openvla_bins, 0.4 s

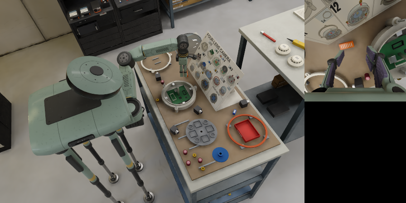R 215 -207 1657, 14 60 79, -17 80 -57, 62. Base. Camera 1312, -14 -59 -80

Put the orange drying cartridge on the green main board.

139 121 151 123 104 96 137 128 128 128
